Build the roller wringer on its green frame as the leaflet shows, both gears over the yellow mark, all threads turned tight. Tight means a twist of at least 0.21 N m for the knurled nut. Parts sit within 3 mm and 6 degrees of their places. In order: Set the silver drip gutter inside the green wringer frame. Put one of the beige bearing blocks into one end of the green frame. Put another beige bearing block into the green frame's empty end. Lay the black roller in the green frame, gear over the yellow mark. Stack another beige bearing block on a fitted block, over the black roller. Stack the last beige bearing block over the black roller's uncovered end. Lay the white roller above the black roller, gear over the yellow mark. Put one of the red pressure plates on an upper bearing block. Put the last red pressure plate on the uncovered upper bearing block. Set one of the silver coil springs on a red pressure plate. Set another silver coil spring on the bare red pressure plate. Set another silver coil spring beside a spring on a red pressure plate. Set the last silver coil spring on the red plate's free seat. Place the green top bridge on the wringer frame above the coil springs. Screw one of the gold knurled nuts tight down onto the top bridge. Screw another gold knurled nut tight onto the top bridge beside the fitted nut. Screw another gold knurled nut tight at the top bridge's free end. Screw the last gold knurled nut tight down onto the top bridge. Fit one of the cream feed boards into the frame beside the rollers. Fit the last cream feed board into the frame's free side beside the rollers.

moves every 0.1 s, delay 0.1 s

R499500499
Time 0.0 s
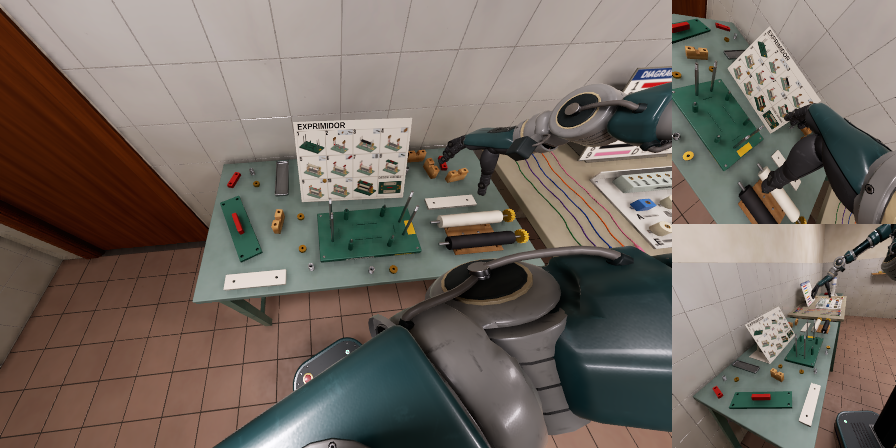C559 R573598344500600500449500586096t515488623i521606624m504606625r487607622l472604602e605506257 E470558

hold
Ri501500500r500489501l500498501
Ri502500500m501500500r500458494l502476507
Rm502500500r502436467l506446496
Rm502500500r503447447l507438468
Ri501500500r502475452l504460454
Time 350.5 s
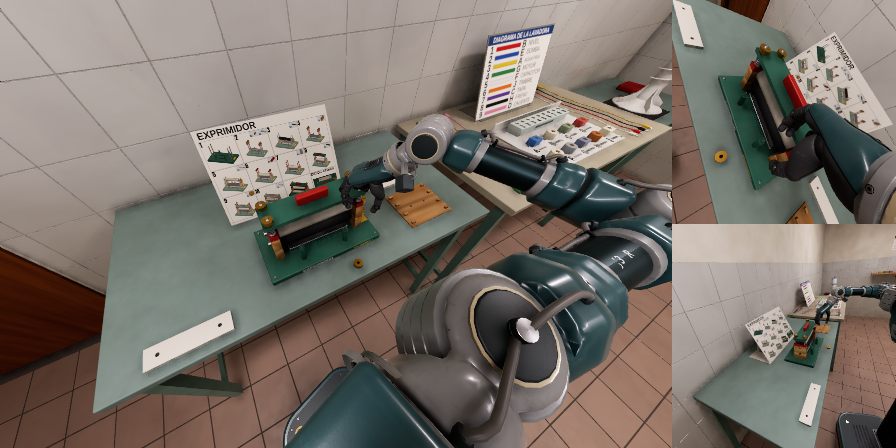C552 R516608345500600501403499524048t515515625i524578626m506578625r490540566l479539559e607562294 E457552

R501539477500468499500
R500542478500468499500
R499541479500470500500e493501515
R499537481500473500500
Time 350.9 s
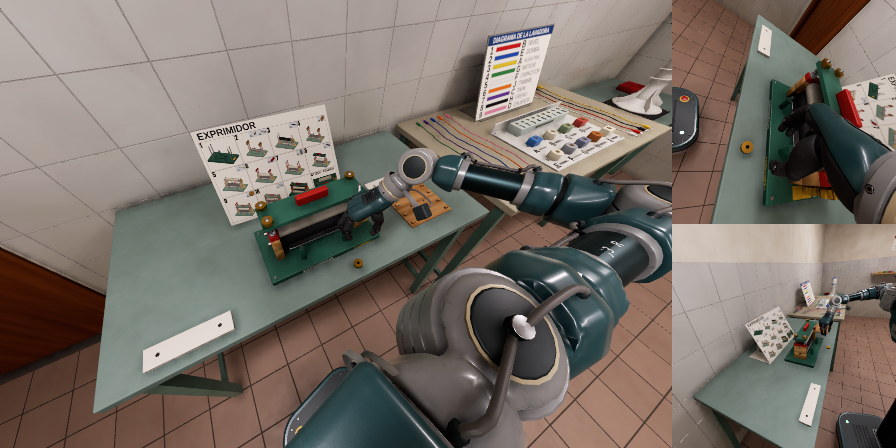C552 R516625335500600501402500478048t515515625i524578626m506578625r490540566l479539559e605561298 E457552

R500532484500478500500
R500528488500483500500
R500521493501490500500
R500514496501496500500
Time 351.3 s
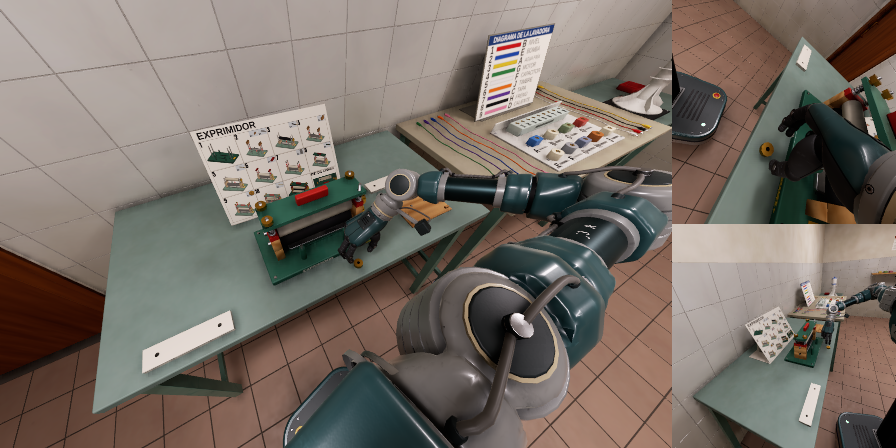C552 R516638330500600501411500454048t515515625i524578626m506578625r490540566l479539559e601560305 E457552

R500507498500499500500
hold
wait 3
R499499499
R499499500
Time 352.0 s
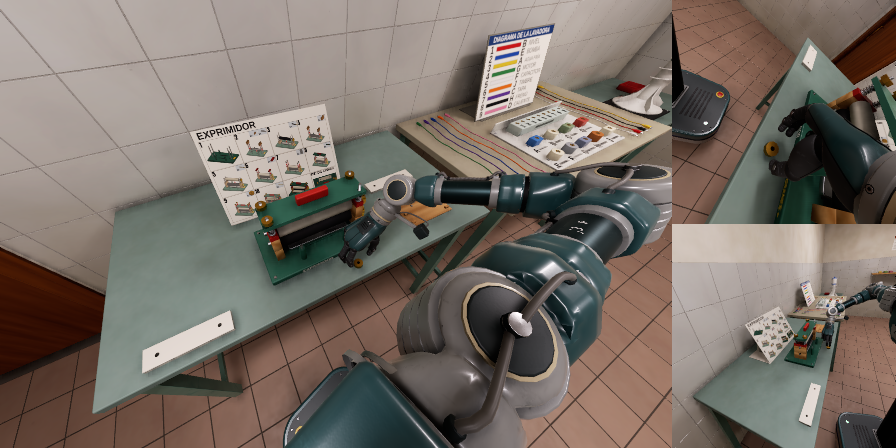C552 R517639330500600501412500453048t515515625i524578626m506578625r490540566l479539559e601560306 E457552

hold
hold
hold
R499508498t500505500i500495500m500496500
R498516498i500494500m500495500
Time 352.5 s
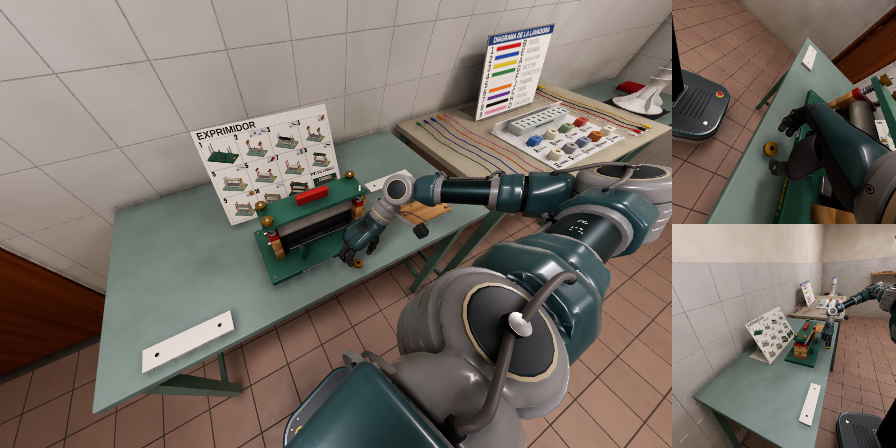C552 R516641330500600501412500453046t515516625i524577626m506578625r490540566l479539559e600560306 E457552

R499517498t500505500m500495500
R499515499t500505500i500494500m500495500
R500511499t500504500i500494500m500495500e495496508
R500507499t500504500i500494500m500495500e496495506
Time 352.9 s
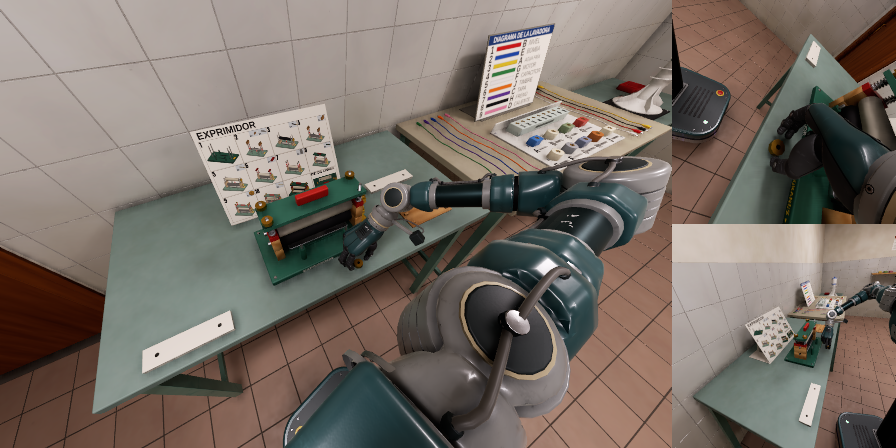C552 R516647330500600501412500453035t515522625i524571626m506572625r490540566l479539559e598559310 E457552

Rt500505500i500494500m500495500
Rt500505500i500494500m500495500
R500500499t500505500i500494500m500495500
Rt500501500i500498500m500495500
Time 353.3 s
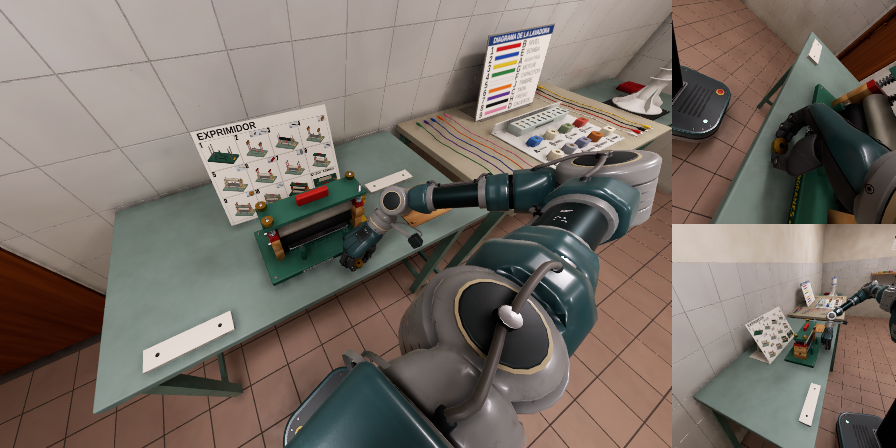C552 R516649330500600501412500453023t515526625i524564626m506565625r490540566l479539559e597558311 E457552

Rm500495500
Rm500495500
R500499498t501507499i499495499m500499499
R500497498t501513497i499492498m500497498r500501498l500500499
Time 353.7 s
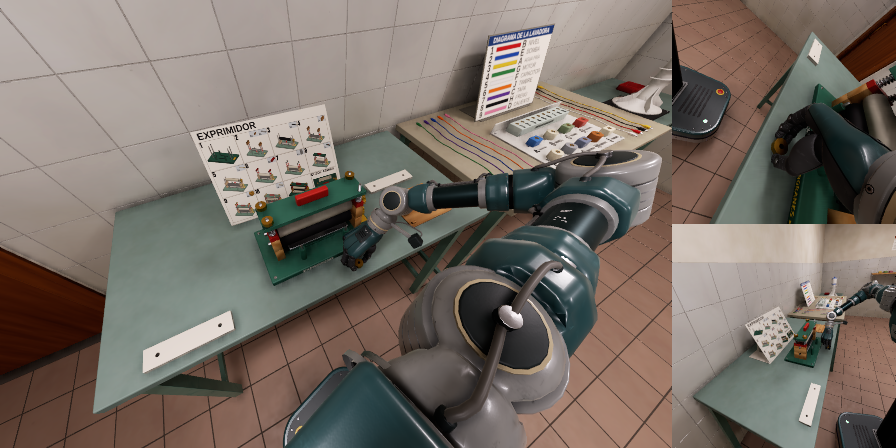C552 R516648330500600501412500453022t515525625i524563626m506561626r490540566l479539559e597558311 E457552

R499492499t501515496r500500497l501500497
R499486499m500496498
R499486499i498491498m500495498r500500497
R500491498500499500500i498491497r500500497l500500498
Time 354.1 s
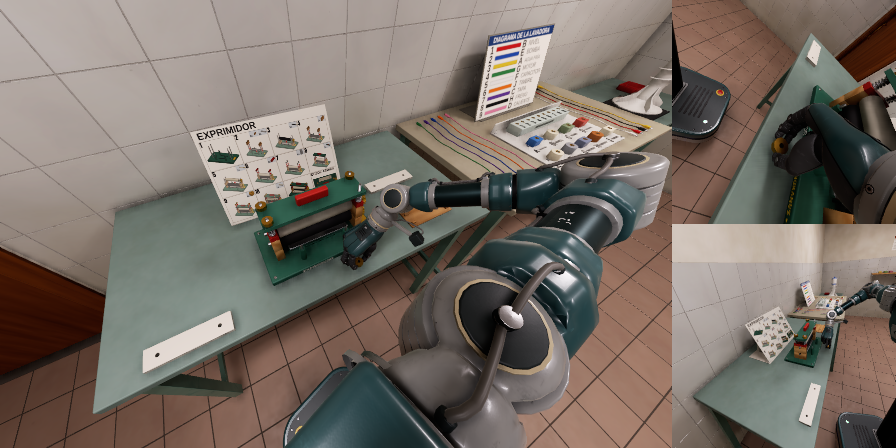C552 R516645330500600501412500453019t514528624i525562626m506562625r490540564l479539557e599558309 E457552

R500495499m500494498r500500497l500500498
hold
Rt502514497r500500497l500501498
R499500499l500501498
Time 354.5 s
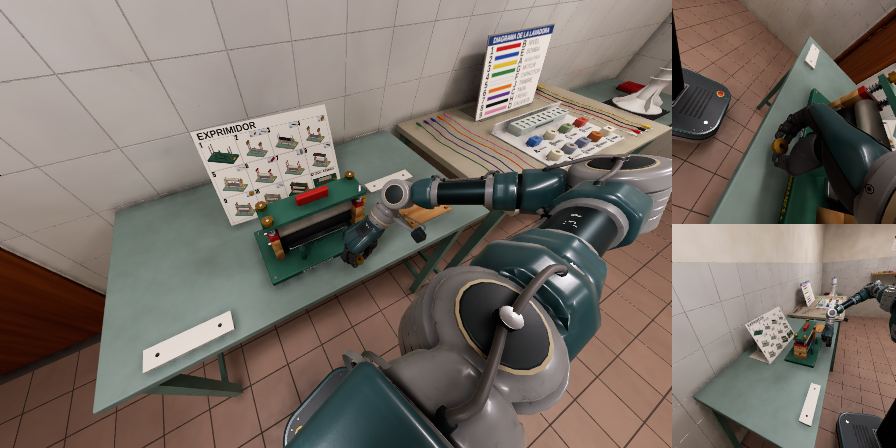C552 R516643330500600501412500453019t514527624i524562626m506562625r491540561l479539555e599558308 E457552

R499498500500499500500t502515496r500501497l500501498
R500490505500494500500l500501498
R500479512500487500500t503516496i498491497
R500466520500479499500m500494497r499501499l500501499
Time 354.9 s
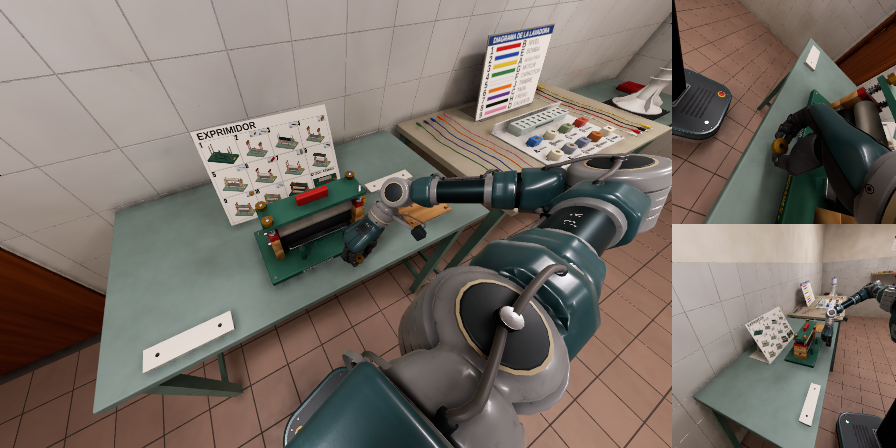C552 R516640332500600501415500447019t514527624i524562626m506562625r491541558l479541552e598558310 E457552

R500457526499474499500t503517496i498490497m500493497l500501499
R500453529499471499500t502518495i498489497r499501499
R500451528499469499500r500501499
R497450525500469499500r500502499
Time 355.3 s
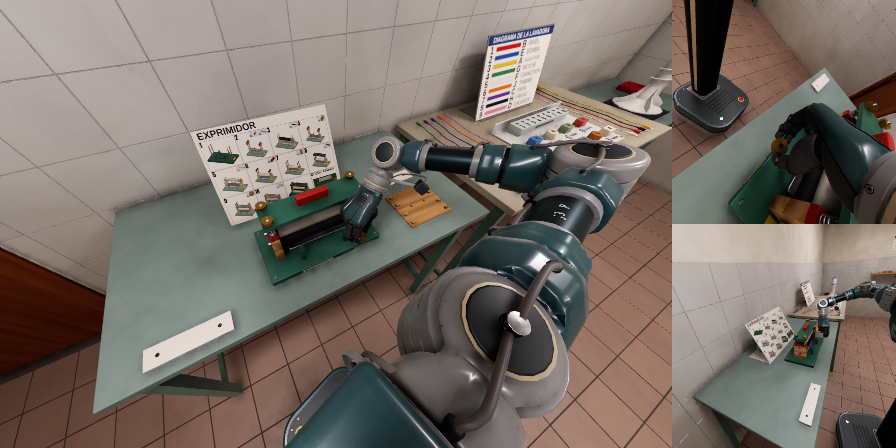C552 R517622343500600500442500419019t515528625i524562626m507561625r490541557l478542551e589557320 E457552

R495450522500469499500m499493497
R495456518500469498500
R495465516500470498500
R498476516500471498500
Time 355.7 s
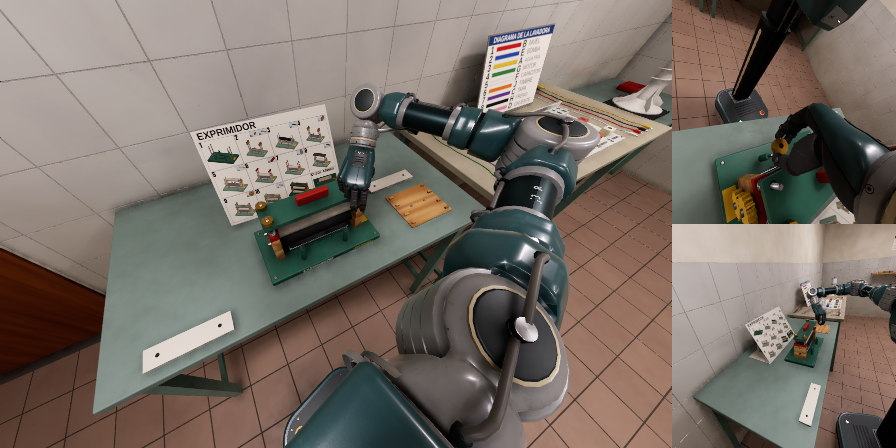C552 R515603353501600500484501401019t514528625i524562626m506561625r490543556l478542551e577553330 E457552

R501486515500473499500e476488514
R501492514500475499500e479478510
R502493514501477499500e479470508
R503493512501479499500e482471505
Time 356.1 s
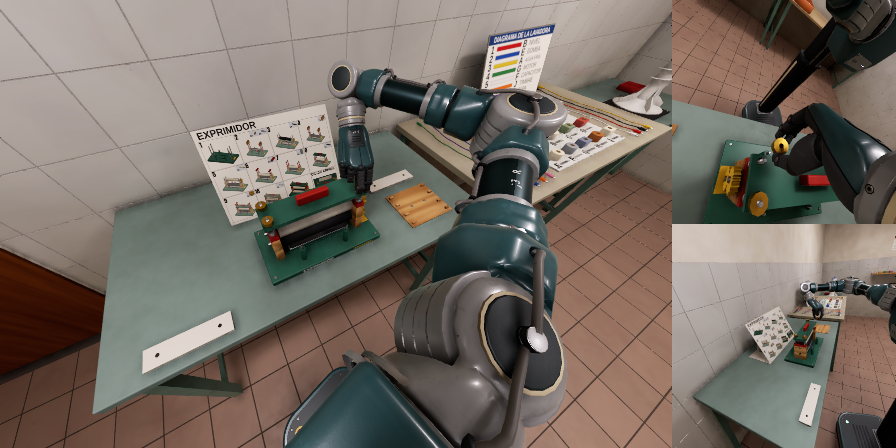C552 R515597360502600501524500403019t514528625i524562626m506561625r490543556l478542551e567544335 E457552

R503496510501482499500e486479503
R502500507500487499500e488487503
R501505503500493499500e493495502
R500506500501497500500
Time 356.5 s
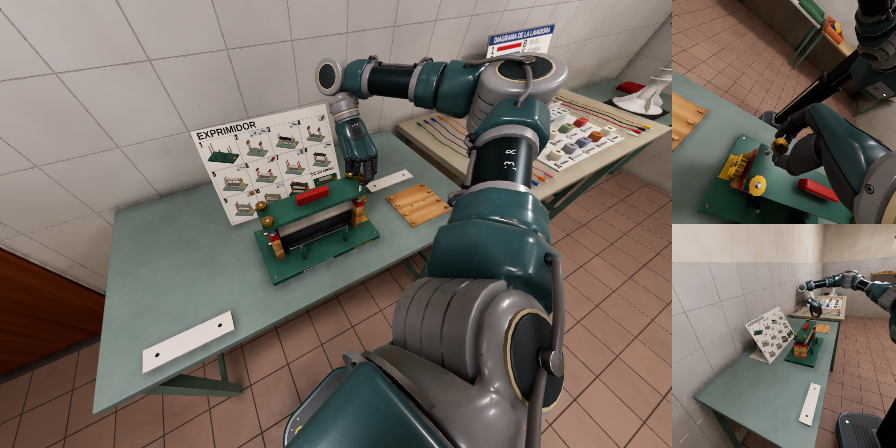C552 R516596364503600502546500411019t514528625i524562626m506561625r490543556l478542551e563537336 E457552

R500504499
hold
hold
hold
